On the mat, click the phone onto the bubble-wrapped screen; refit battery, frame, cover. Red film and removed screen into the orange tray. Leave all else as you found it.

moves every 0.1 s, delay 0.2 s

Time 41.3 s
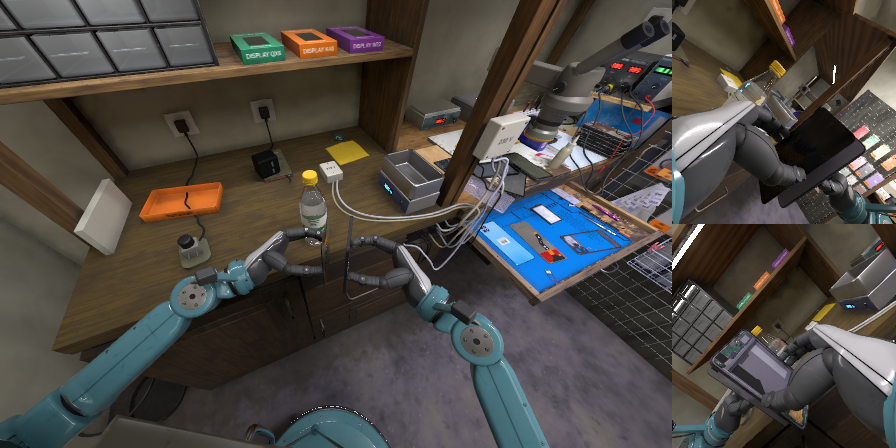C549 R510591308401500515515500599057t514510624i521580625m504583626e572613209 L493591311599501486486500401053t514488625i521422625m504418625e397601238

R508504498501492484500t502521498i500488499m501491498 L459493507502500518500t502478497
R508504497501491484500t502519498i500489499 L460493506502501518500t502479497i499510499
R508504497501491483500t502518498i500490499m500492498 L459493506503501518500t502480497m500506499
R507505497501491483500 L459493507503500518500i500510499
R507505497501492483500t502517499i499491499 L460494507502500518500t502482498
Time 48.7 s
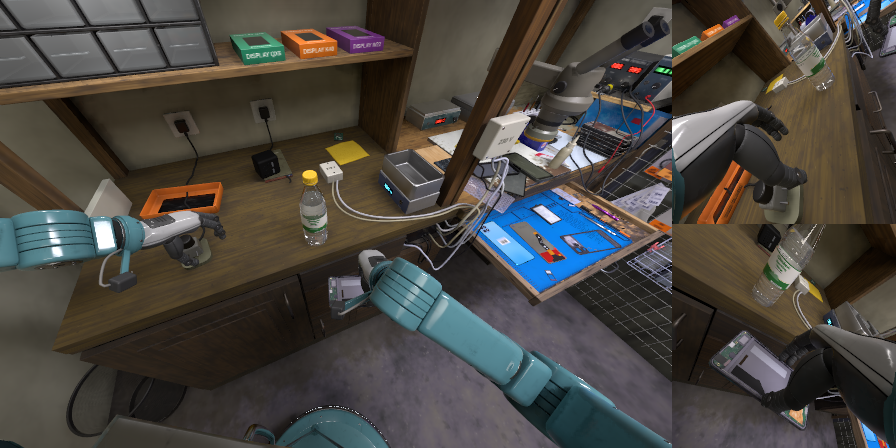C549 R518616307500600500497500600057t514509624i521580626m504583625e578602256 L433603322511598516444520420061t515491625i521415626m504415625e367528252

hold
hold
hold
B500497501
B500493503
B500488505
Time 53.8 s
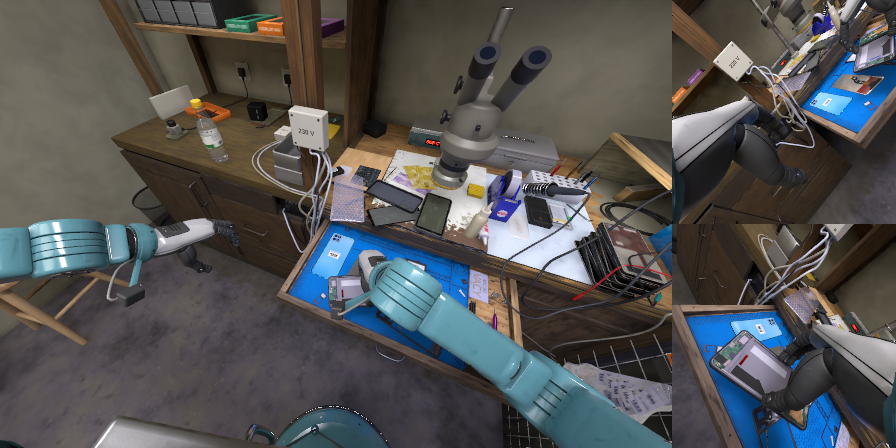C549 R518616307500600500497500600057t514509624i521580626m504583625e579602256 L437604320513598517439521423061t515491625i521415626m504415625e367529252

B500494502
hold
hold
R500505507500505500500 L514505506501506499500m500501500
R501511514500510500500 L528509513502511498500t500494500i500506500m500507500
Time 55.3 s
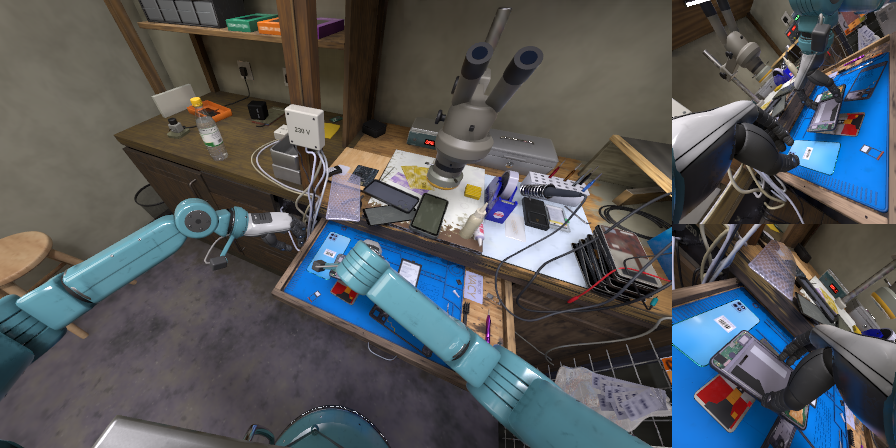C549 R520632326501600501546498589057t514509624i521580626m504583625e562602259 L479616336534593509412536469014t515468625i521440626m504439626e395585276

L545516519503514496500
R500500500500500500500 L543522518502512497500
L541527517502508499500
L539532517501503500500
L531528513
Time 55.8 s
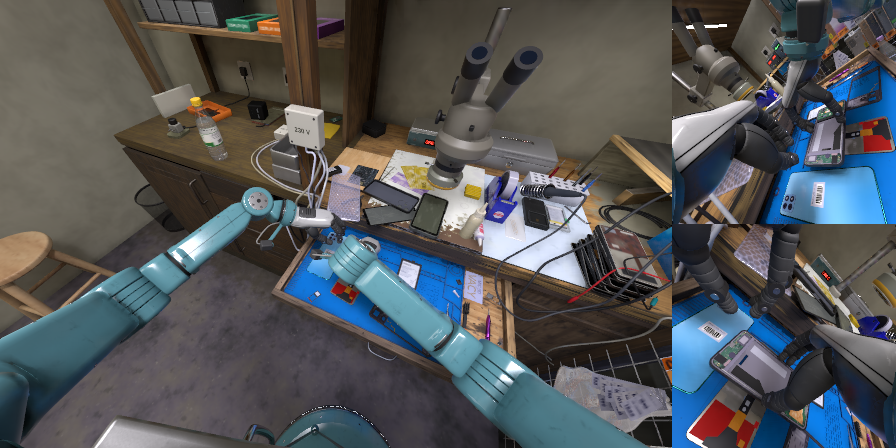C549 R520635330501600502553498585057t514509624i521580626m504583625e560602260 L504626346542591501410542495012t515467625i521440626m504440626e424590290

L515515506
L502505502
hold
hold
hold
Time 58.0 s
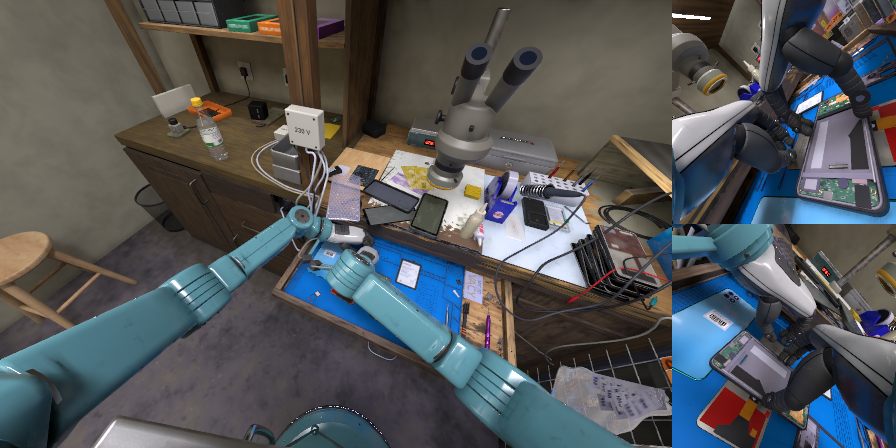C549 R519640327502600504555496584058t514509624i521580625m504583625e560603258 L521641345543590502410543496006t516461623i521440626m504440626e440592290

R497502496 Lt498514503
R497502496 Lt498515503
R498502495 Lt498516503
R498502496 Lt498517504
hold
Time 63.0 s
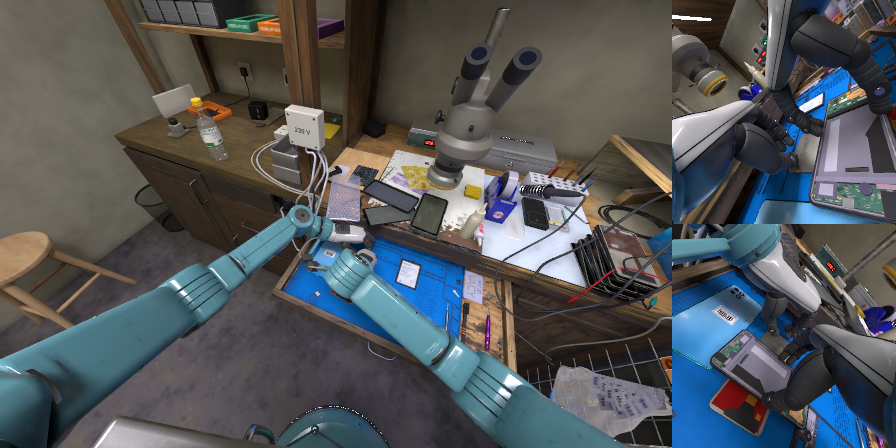C549 R517640324500600500555500584058t515510624i521581625m504584625e559604256 L521640345543590502410543496011t515466624i521440626m504440626e440592290

R501501503
R502500504 Lt497517502
R502500505e504497504
R503500505
R503500505
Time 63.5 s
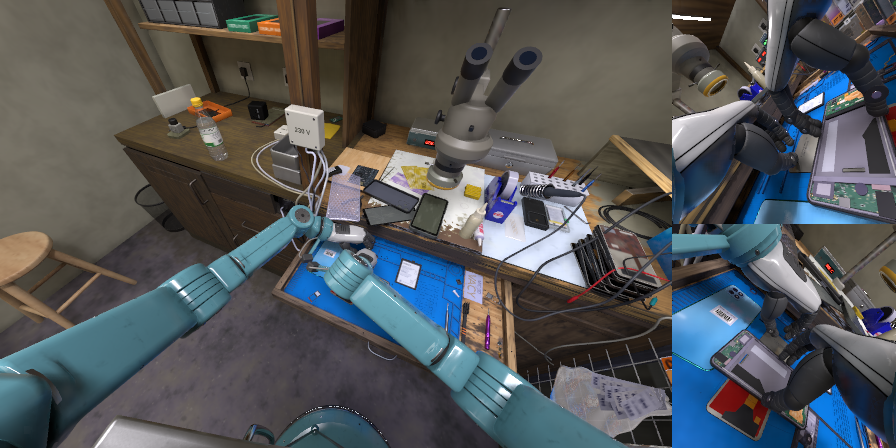C549 R518640325501600501555499584058t515510624i521581625m504584625e559604257 L521640345543590502410543496011t515466624i521440626m504440626e440592290

R503500505
R502500504 Lt498517502
R502500503501500500500
hold
hold
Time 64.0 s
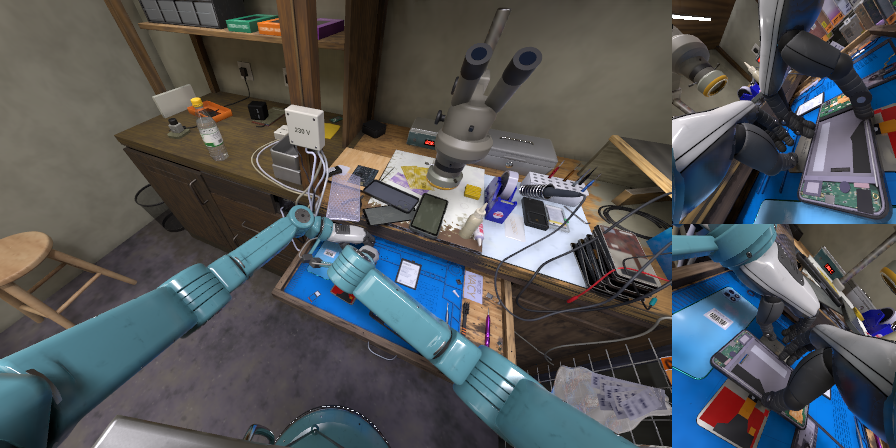C549 R519640328501600501555499584058t515510624i521581625m504584625e560603258 L521641345543590502410543496011t515466623i521440626m504440626e440592290

hold
R493500505 Lt498516503
R488501508
R488502507501500499500
R492503504503500499500e498497505
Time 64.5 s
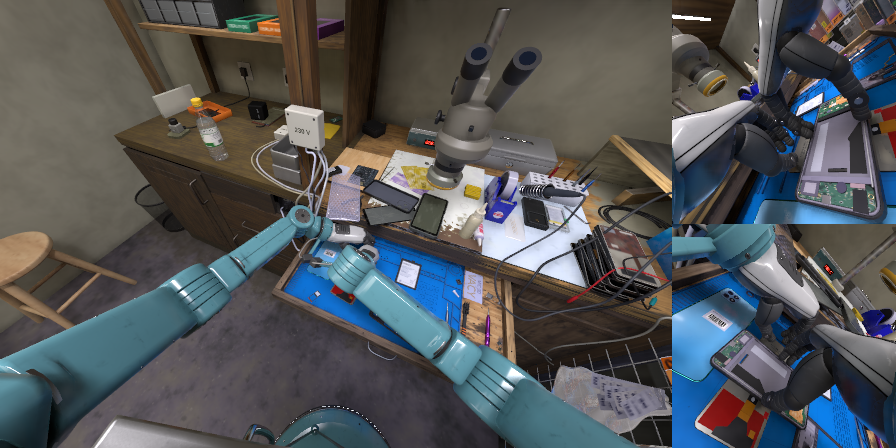C549 R518640329501600501555498584058t515510624i521581625m504584625e557602260 L521641345543590502410543496011t515466623i521440626m504440626e440592290

hold
Li500498500
Li500497500
Lt497516503
hold
R501502499 Li501497500
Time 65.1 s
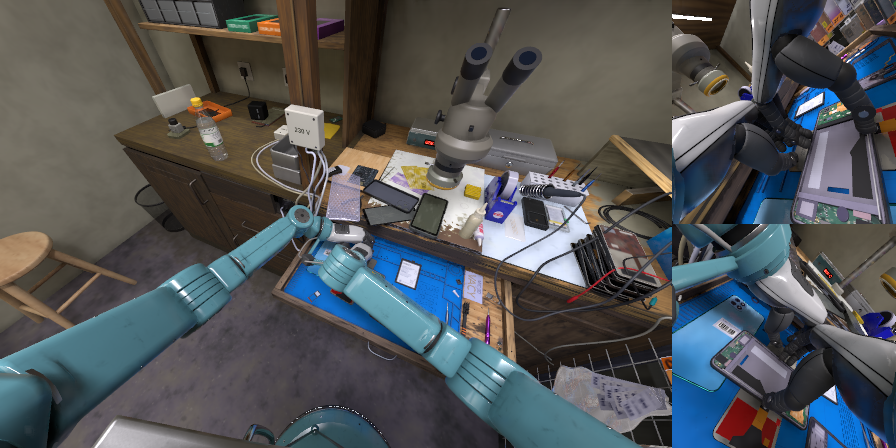C549 R515640330502600504555496583058t514509624i521580625m503584625e557601261 L521641345543590502410543496010t516466623i521441625m504440626e440592290

R503502497
R502502496 Lt497517503
R500502496
R499502496 Li500501501
R498502496
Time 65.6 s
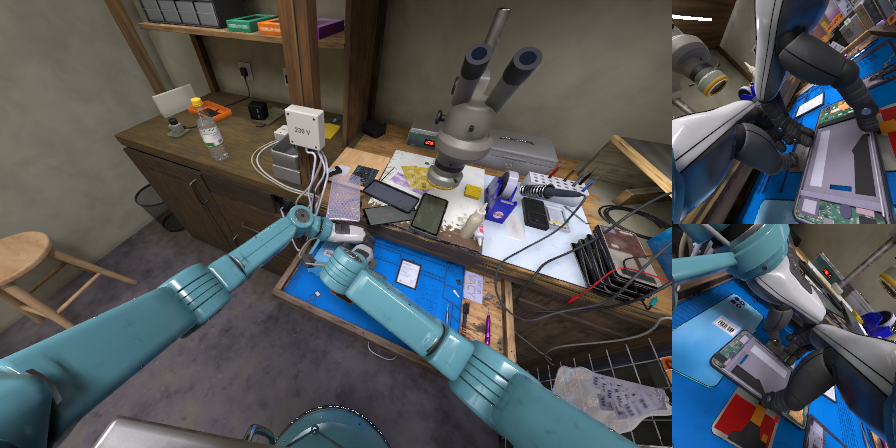C549 R516640329502600504555496584058t515509624i521580625m504583625e558602260 L521640345543590502410543496012t515466624i522438625m504440626e440592290

R498502496 Li499502500
R497502495
hold
hold
hold
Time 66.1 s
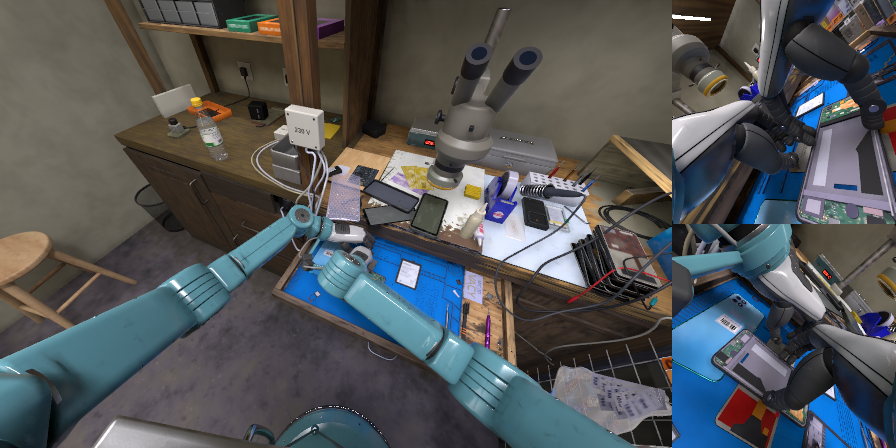C549 R515640328502600505555495584058t515512624i522583625m504586626e558602259 L521640345543590502410543496011t516466624i521440625m504440626e440592290

R499502498498500501500
R499501498496500501500
R499500499496500501500
R499499499497500501500
Lt496516502
hold
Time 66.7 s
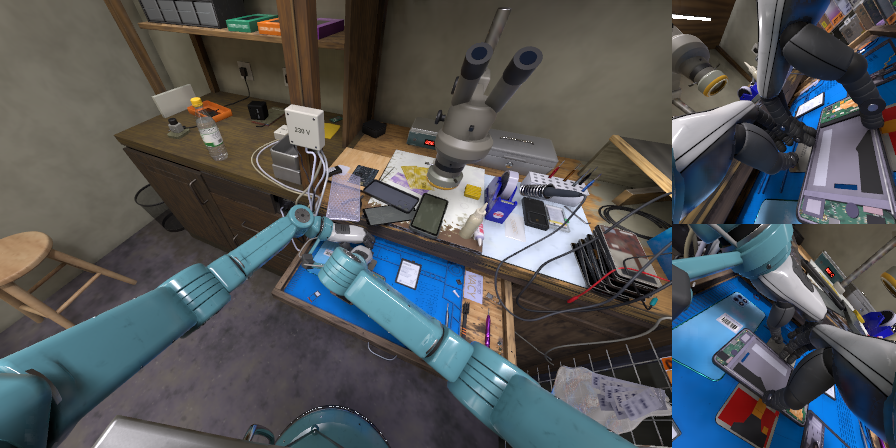C549 R515640328501600501554498584058t515513624i522584625m504587626e558602260 L521640345543590502410543496011t516466624i521440625m504440626e440592290

R500500501
R502500503
R503501504500500500500
R503501505501500500500
hold
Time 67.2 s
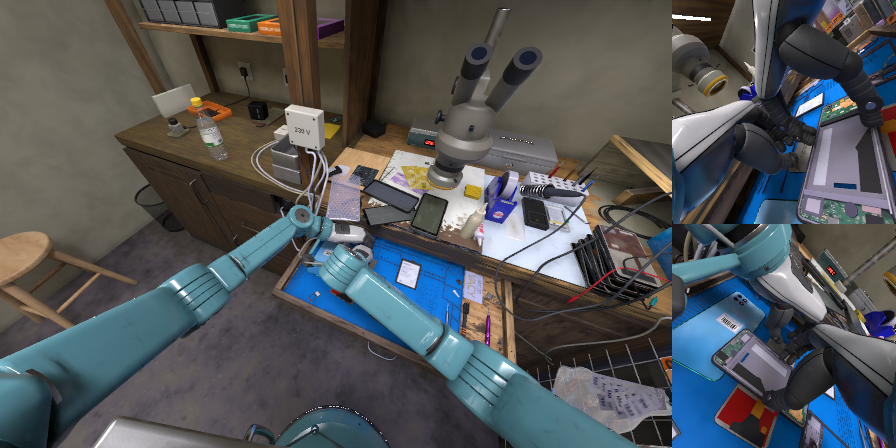C549 R516640328501600500554499584058t515511624i522582625m504585626e558602260 L521640345543590502410543496011t515466624i521440625m504440626e440592290

hold
hold
R500502500501500499500
R500503499503500499500
R499503498502500499500 Lt497516503
R498502496
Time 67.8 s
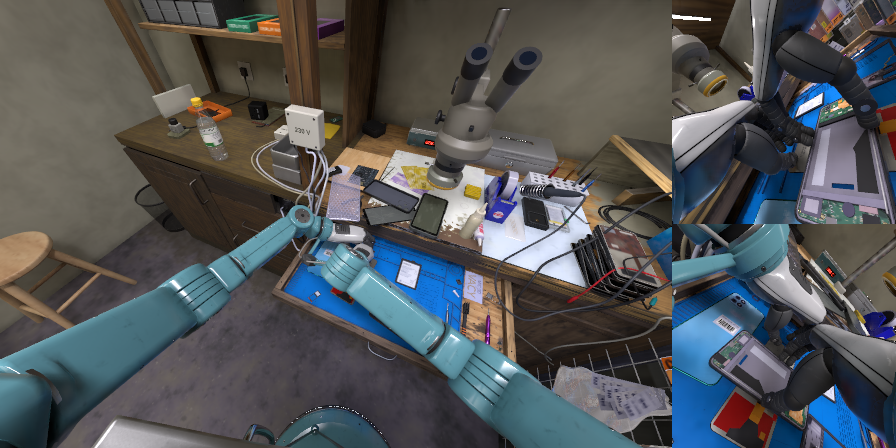C549 R516640329501600503554497584058t515509624i522580625m504583625e558602260 L521640345543590502410543496011t515466624i521440625m504440626e440592290

R496502495
R495502494 Lt497516502
R496502495
hold
R498502497498500501500 Lt497517502
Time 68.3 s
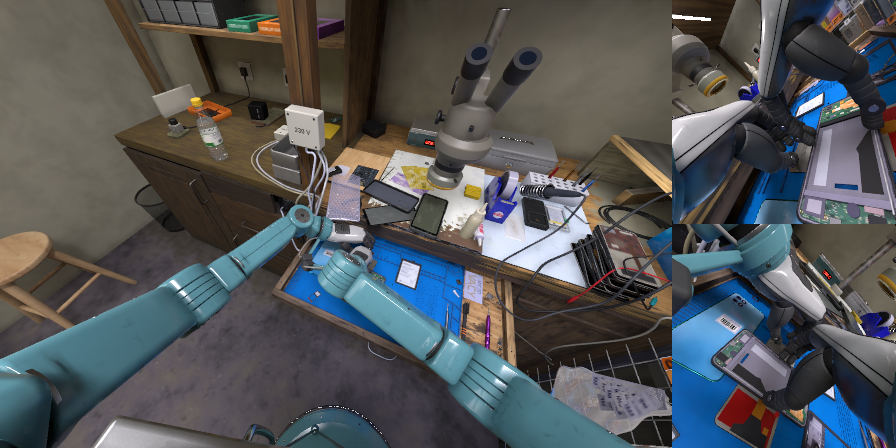C549 R515640327502600505554495584058t514513624i522584625m504587626e558603259 L521640345543590502410543496011t516466625i521440625m504440626e440592290

R498501497496500501500
R498501497496500502500
R498500497496500502500
R498500497496500502500 Lt496517502
R498500498
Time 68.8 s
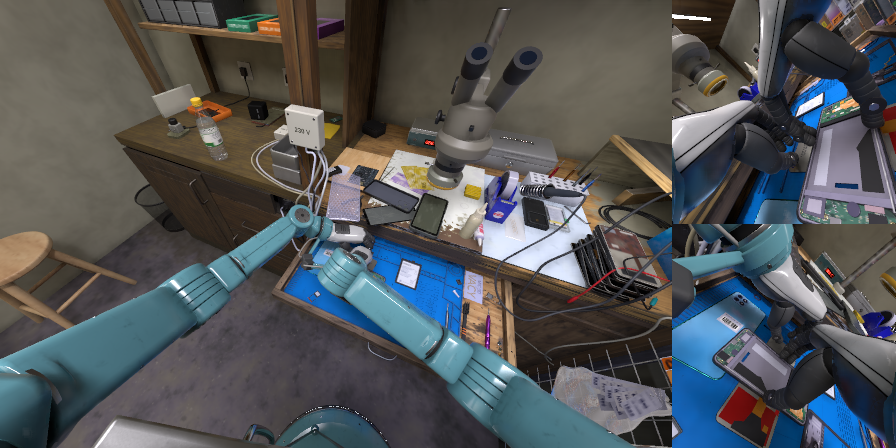C549 R515640327501600502554498584058t514514624i522585625m505588626e557602259 L521640345543590502410543496011t516466624i521440625m504440626e440592290

R498501498497500501500
R498501497497500501500
R498501498
R499501499498501502500i499498500
hold
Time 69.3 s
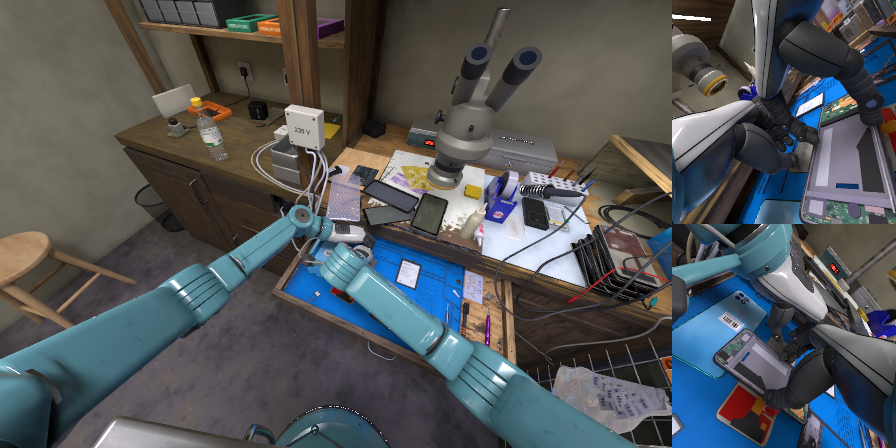C549 R515640327499600498554502584052t515515624i521575625m504589626e557602260 L521640345543590502410543496011t515466624i521440625m504440626e440592290

hold
R498501498501500499500
R498502498503500498500
R498503498503500498500 Lt496516502
hold
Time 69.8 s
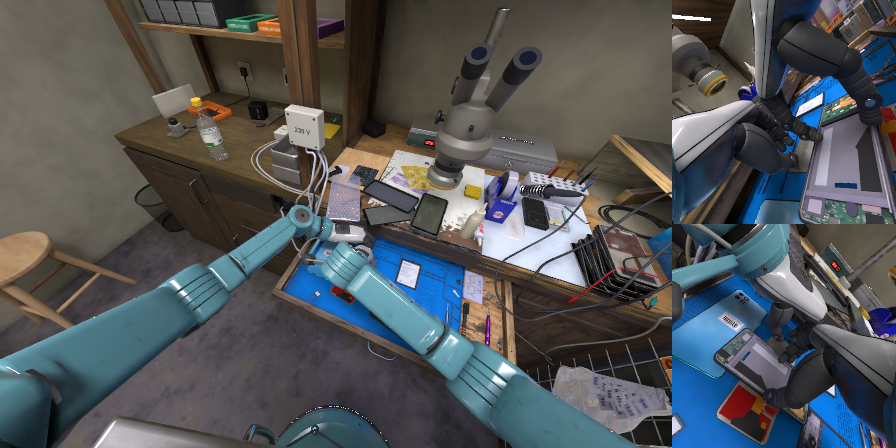C549 R515639327499600498555502584052t515515624i520574625m504589626e557602259 L521640345543590502410543496011t515466624i521440625m504440626e440592290

R499503499
R499502500500500500500
R500502501
R501502503
R502501504
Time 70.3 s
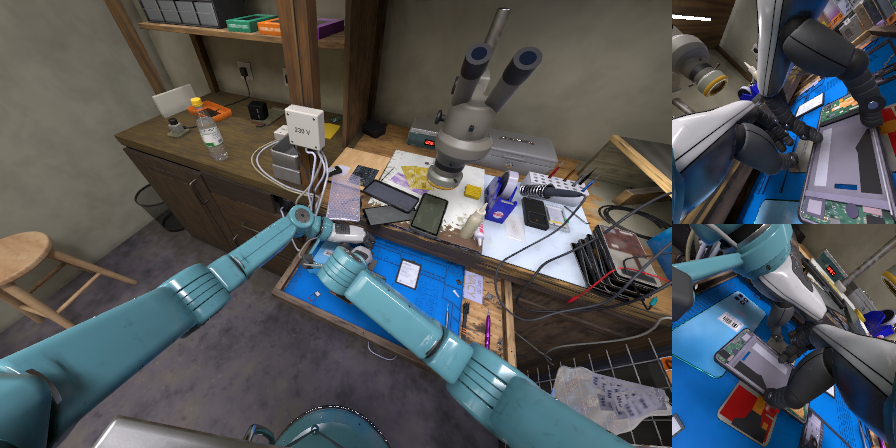C549 R515640327501600501554499584051t515515624i520574625m504589626e557603259 L521640345543590502410543496011t515466624i521440625m504440626e440592290

R502500504
R503500505
R503500505 Lt497516502
R503500505
R503500505501500499500
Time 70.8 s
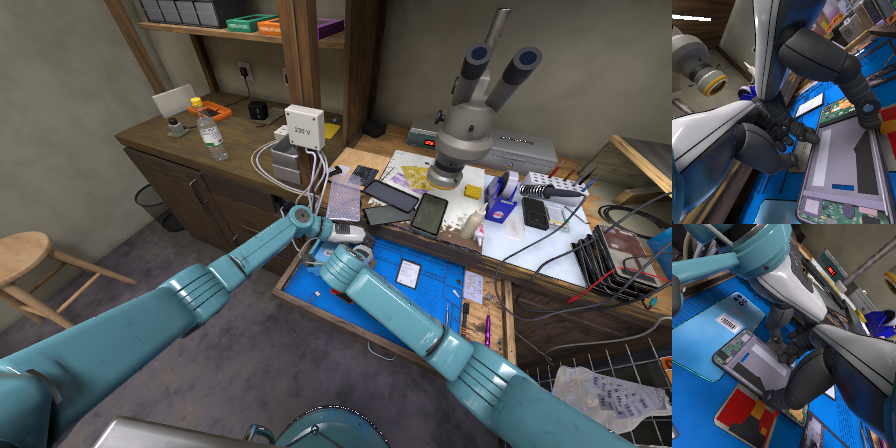C549 R516640328500600501554499584054t515511624i520574625m504585626e558602260 L521640345543590502410543496011t515466624i521440625m504440626e440592290

hold
hold
Lt497516502i501500500
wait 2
R500501501
R500502501 Lt497516503
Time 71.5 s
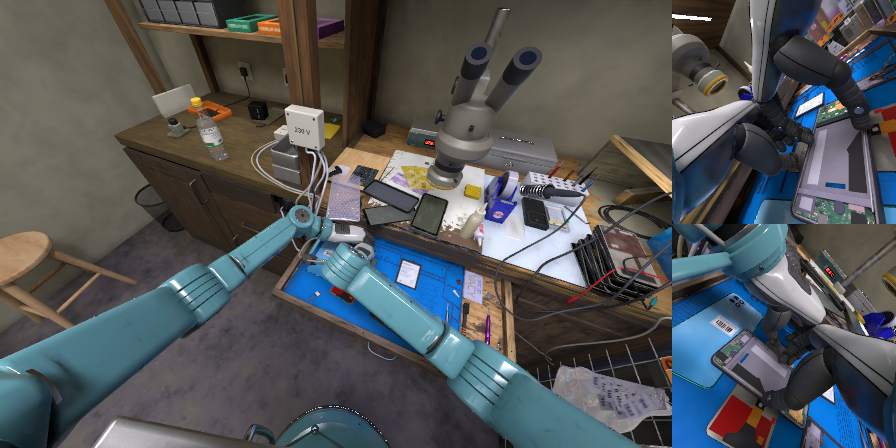C549 R517640330501600502555498584054t515511624i520574625m504585626e558602260 L521641345543590502410543496012t515466623i521440625m504440626e440592290

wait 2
Lt497516503
hold
Rt500510500
Rt500506500i500503500m501495499
Rt499500500i501509500m500499499
Rt500496500i501512501m500502500
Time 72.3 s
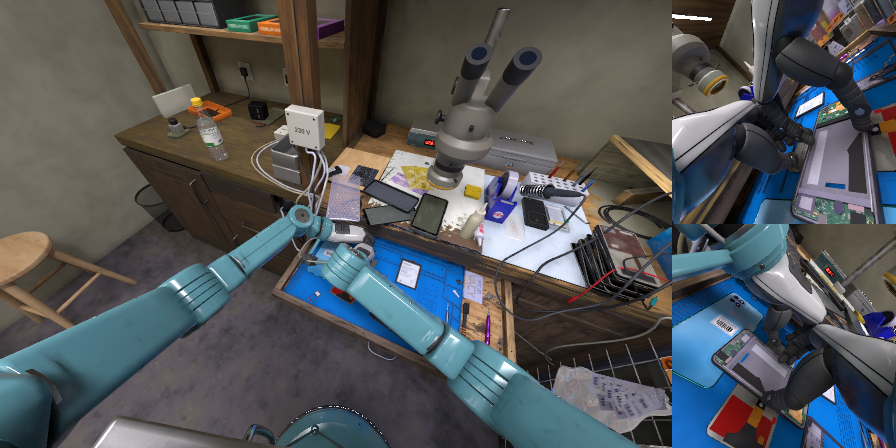C549 R517640330501600502555498584053t516511624i520575625m504585626e558602260 L521640345543590502410543496011t515466624i521440625m504440626e440592290

Rt500495500i500510501m500503500 Li500499500
Rt500495500i500505500
Rt500498500m501503500
hold
Rm501502499
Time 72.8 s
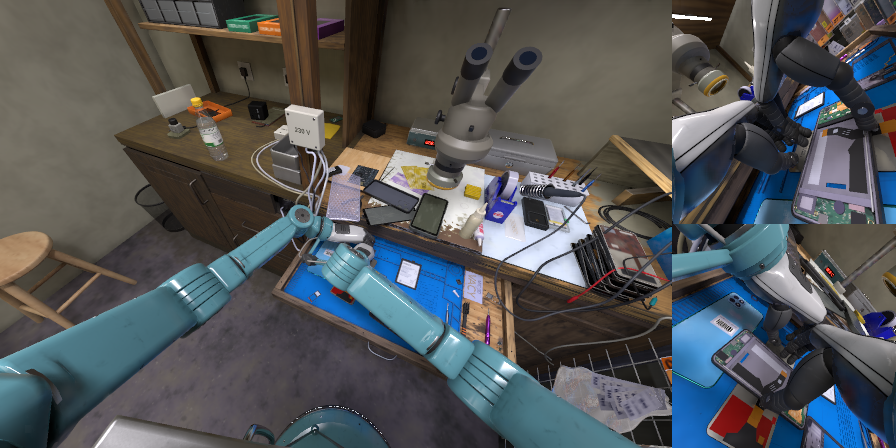C549 R517640330501600502555498584066t515506625i521588625m504587626e558602260 L521640345543590502410543496011t516466624i521439625m504440626e440592290

R500499501e502498503
R500498501
R503498499 Lt496516502
R506498497
R507500497m501501500 L498510499i500501500
R505501498m500499500
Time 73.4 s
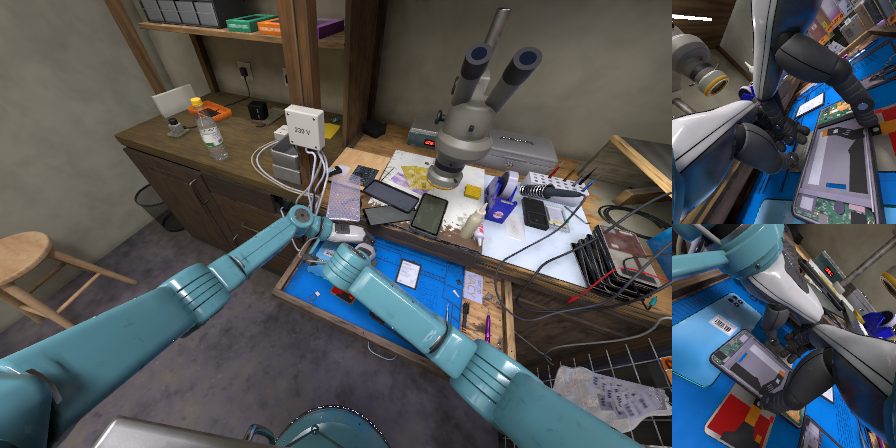C549 R518639329501600502554498584067t515506625i521588625m504589625e560602260 L521640345543590502410543496012t515466624i521439625m504440626e440592290

R503501499
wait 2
Lt497516502
R500501501t500502500i500496500m500497501
R501504501499501501500t500505500i500494500m500495501
R502506501499502501500m500495500
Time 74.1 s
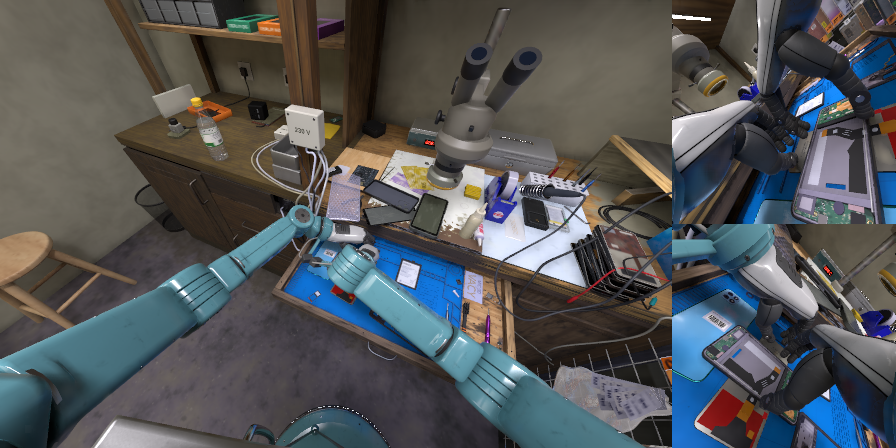C549 R519639328501600502554498584066t515506625i521588625m504588625e561602259 L521640345543590502410543496011t515466624i521440625m504440626e440592290

R501505501t500504500i500495500m500495500
Rt500499500i500495500m500499500
Ri500495500
R500502500t500503500i500498500m500499500
Rt500509500i500496500m500498500
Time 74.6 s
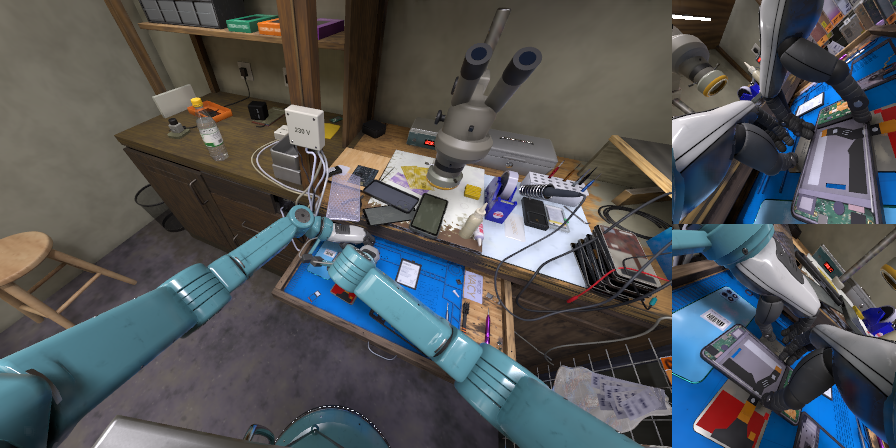C549 R520641328500600501556499583058t515509625i521580625m504583625e561603259 L521640345543590502410543496011t515466624i521440625m504440626e440592290

Rt501514499i500493499m500496499
Rt501514499i500492499
hold
Lt498515503
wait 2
R500502499501499500500
R499502498502498499500
R499502497502498499500 Lt497516502
R498502497
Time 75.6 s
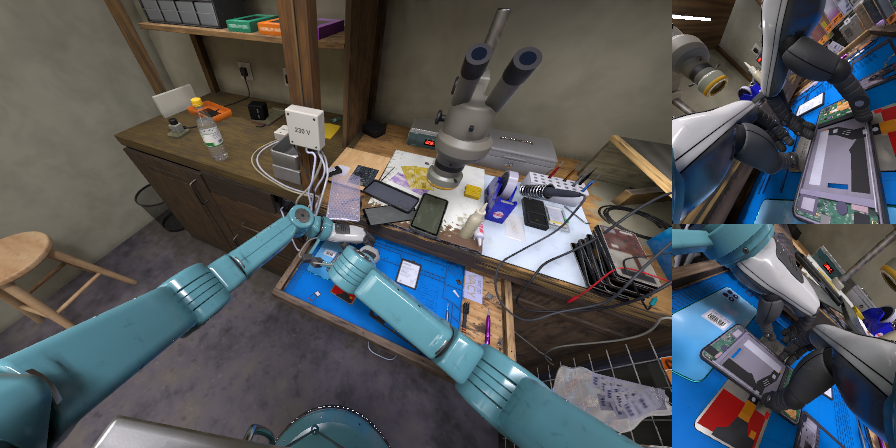C549 R519641328501600502555498584057t515510625i521581625m505584625e561603259 L521640345543590502410543496011t515466624i521440625m504440626e440592290

R498502496
R497502495
R497502495
R496503494
hold
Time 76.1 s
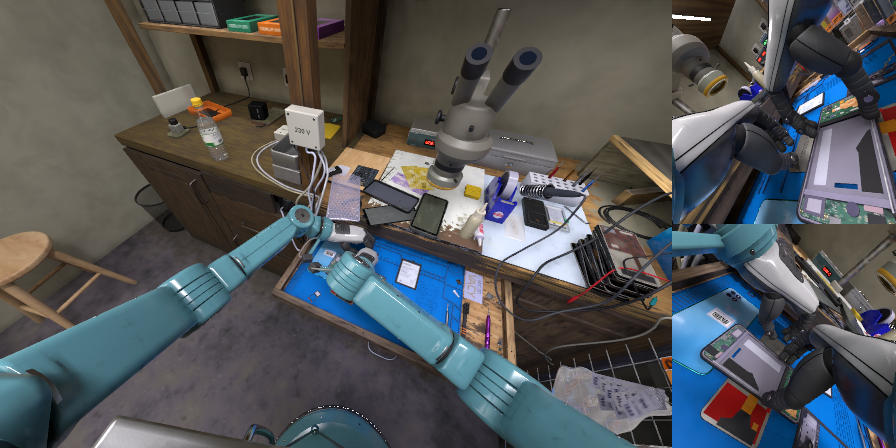C549 R518640326501600504554496584057t515512625i522582625m505586625e561604257 L521640345543590502410543496011t516466624i521440625m504440626e440592290

hold
R498502497497500501500
R498501497496500501500
R498501498496500502500
R498500498496500502500
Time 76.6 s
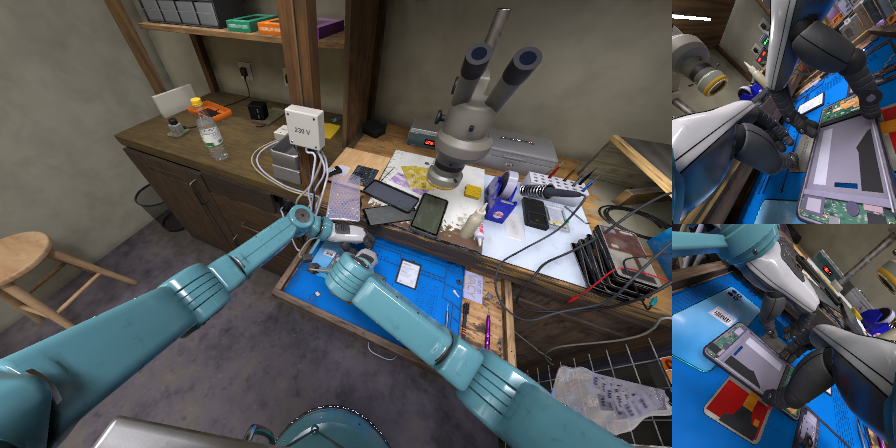C549 R518640325501600502554498584057t515514624i522585625m505588626e561604257 L521640345543590502410543496011t516466624i521440625m504440626e440592290

R498500497497500502500
Lt496516502
R498501497497500501500
hold
R498502498497499502500
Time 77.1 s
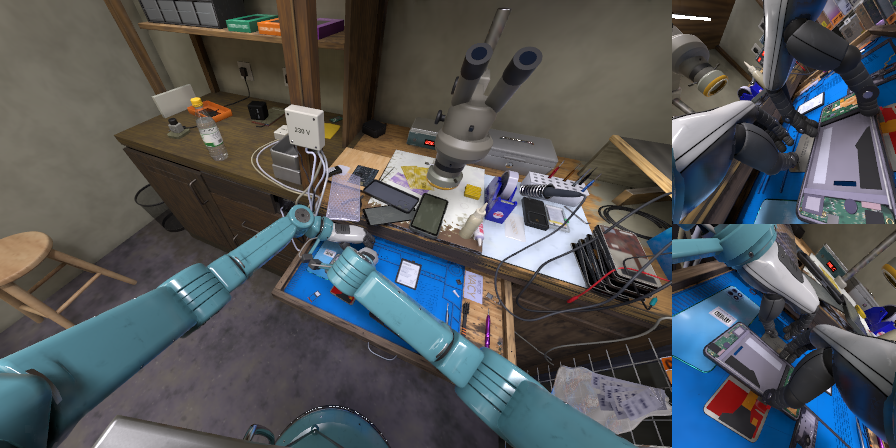C549 R518640325498600498554502584057t515514624i522585625m505588626e560603258 L521640345543590502410543496011t516466624i521440625m504440626e440592290

Lt496515503
hold
hold
hold
hold
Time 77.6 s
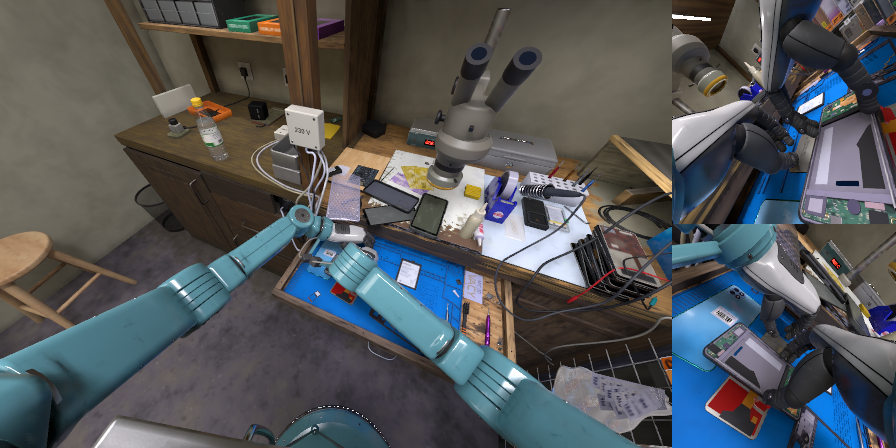C549 R518639325497600496554505584057t515514624i522585625m505588626e560603258 L521640345543590502410543496011t516466625i521440625m504440626e440592290

R498503498501500499500 Lt495515502
R498503497502500498500
R498504497503500498500
R499505497
R499505498
R499505499500500500500 Lt495516501
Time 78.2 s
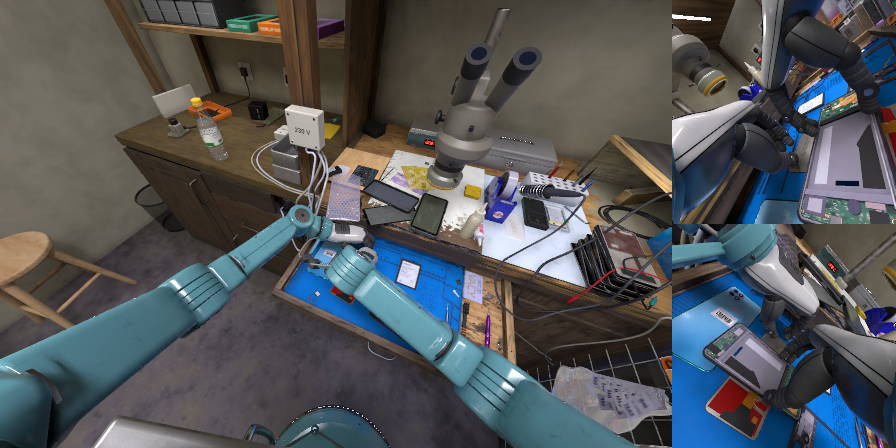C549 R518639325499600500554500584057t515514624i522585625m505588625e560603258 L521640345543590502410543496011t515466625i521440625m504440626e440592290

R500504500
R500503501
R500502500
hold
hold
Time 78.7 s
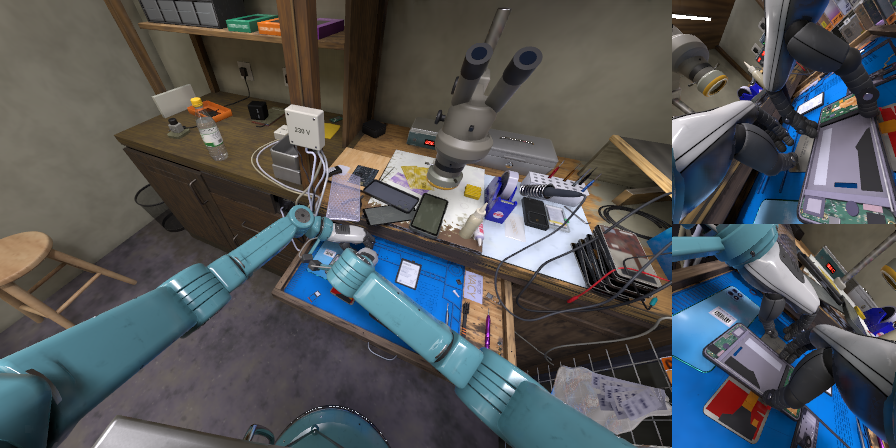C549 R518640326500600500554500584057t515513624i522584625m505587625e561603258 L521641345543590502410543496011t515466623i521440625m504440626e440592290

R500501501 Lt496515503
R502501503
R502501504
R503500504
R503500504
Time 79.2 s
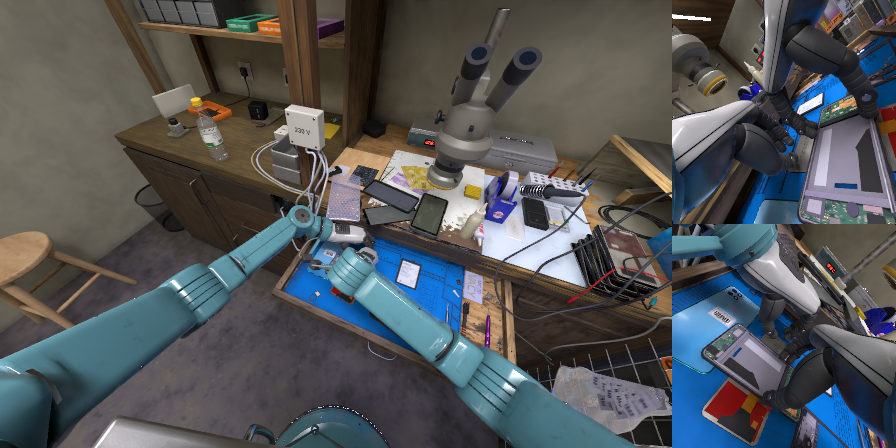C549 R519640326499600500554500584057t515511625i522582625m505585625e561603258 L521640345543590502410543496011t515466624i521440625m504440626e440592290

R503500504501500499500
hold
hold
hold
R501502501501501499500e502499501 Lt497516502
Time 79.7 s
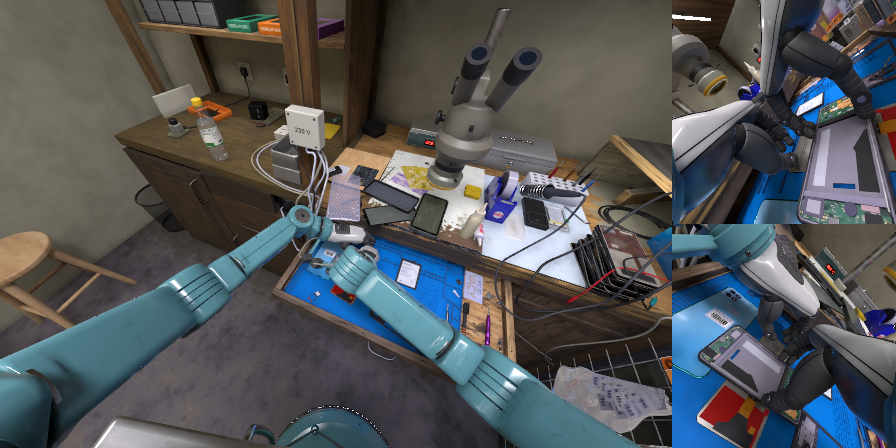C549 R519640327500600501554499584057t515509625i522579625m505583625e561603258 L521640345543590502410543496011t515466624i521440625m504440626e440592290

R500503499502501499500e503500499
R499503497502500499500
R498503496
R497502495
R497502495 Lt497515503
hold
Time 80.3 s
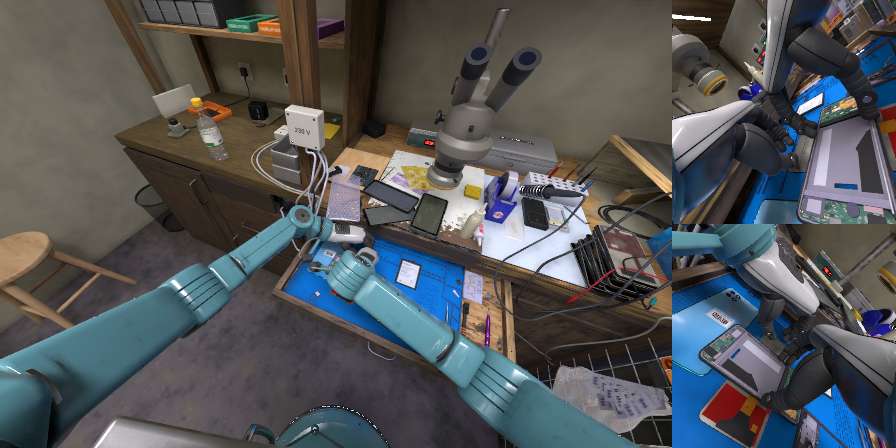C549 R519641326501600504554496584057t515510625i522581625m505584625e561603258 L521641345543590502410543496011t515466624i521440625m504440626e440592290

hold
R498502498498500501500
R498501498497500501500
R498501498497500501500
R498501499497500501500
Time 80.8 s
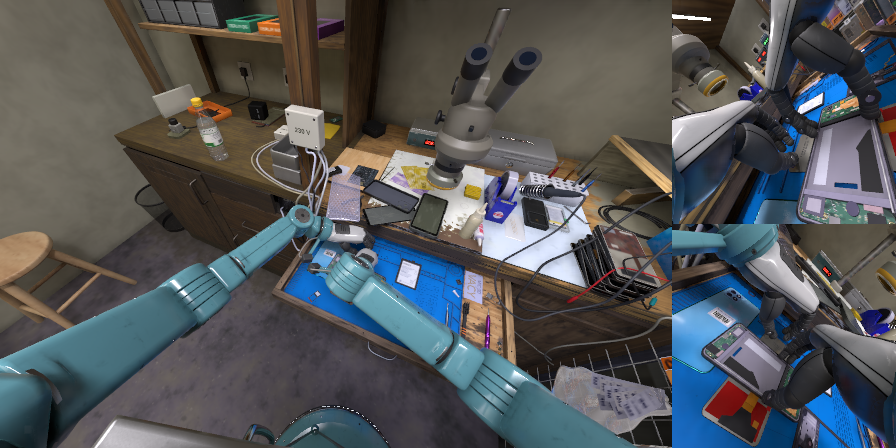C549 R518641326501600503554497584057t515512625i522583625m505586625e561603258 L521640345543590502410543496011t516466624i521440625m504440626e440592290

R499501499
R499501499 Lt496515502
R499501499
Lt496516502
hold
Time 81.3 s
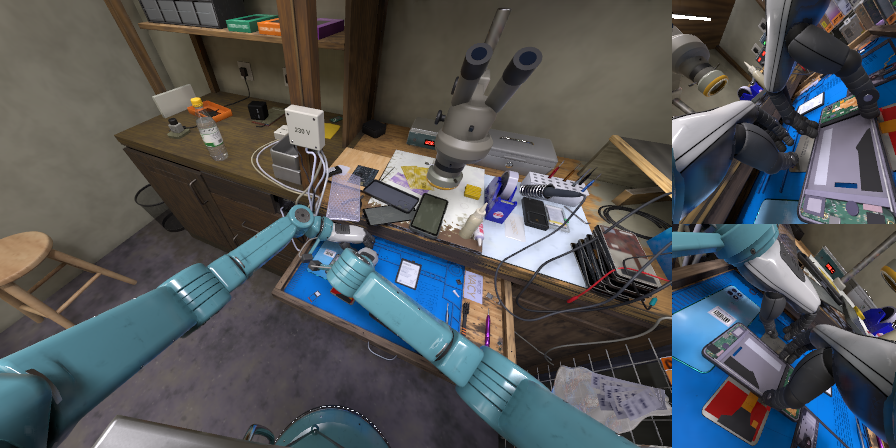C549 R518640326500600500554500584057t515512625i522583625m505586625e561603258 L521640345543590502410543496011t516466624i521440625m504440626e440592290

hold
R499501500 Lt495516502
R500501501
R501501501
R501501502
R501501502
R501501502
R501501502 Lt496516502
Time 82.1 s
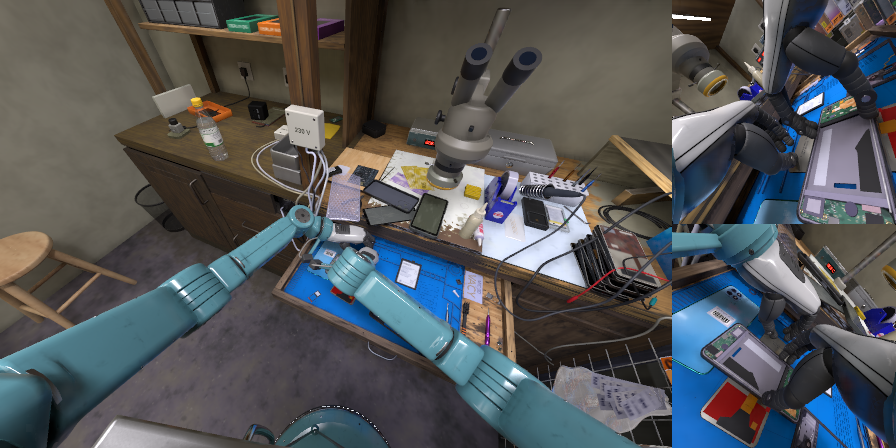C549 R519640326500600500554500584057t515511625i522582625m505585625e561603259 L521641345543590502410543496011t515466624i521440625m504440626e440592290

R501501502
R502501503
hold
hold
hold
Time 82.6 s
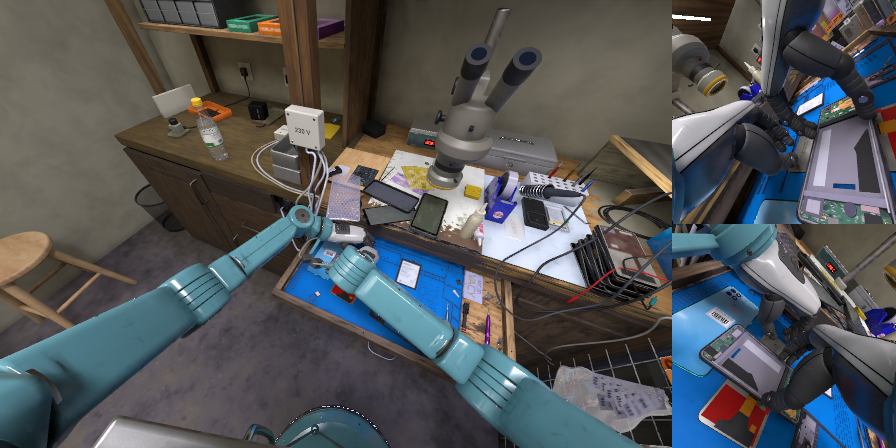C549 R519640327500600500554500584057t515509625i522580625m505583625e561603259 L521641345543590502410543496011t515466624i521440625m504440626e440592290

R501496502 L487489504t497523502i500493500m500494500
R501491502500499500500 L474471507500498501500t497525502m500493500
R500487501500495500500 L462467501499493502500t500513500e450496495
R500486500500491500500 L454475490498489504500t502493499
R499490499500486500500 L450482484498488505500t503487499i500499500
R499493499500483500500 L449485482498487505500t502489499
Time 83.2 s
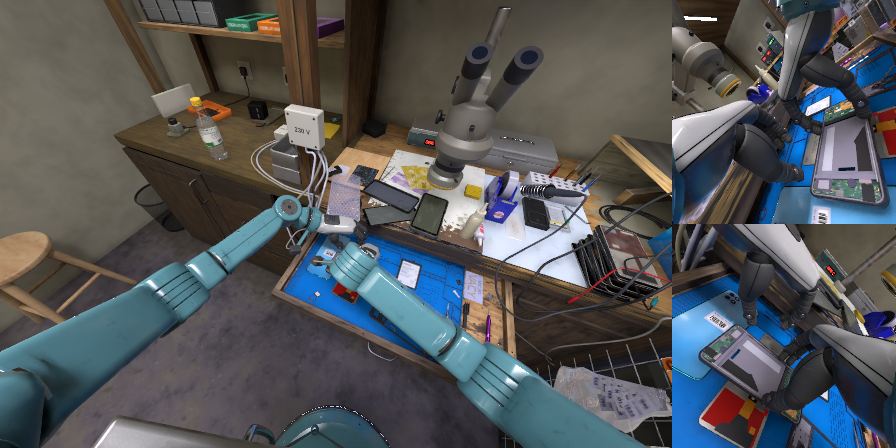C549 R519636327500600500550500587057t515509625i522580625m505583625e563602259 L509630346539592504409540489039t512487626i521433625m504433626e421591287

R499495499500481500500 L449486482498486505500t501494499
R498495499500481500500e520496502 L449486482497486505500
R497496498500481501500e520495502 L450486483497486505500
R497497498500481501500 L450486483497486505500
R497497498500481500500 L450486483497486505500
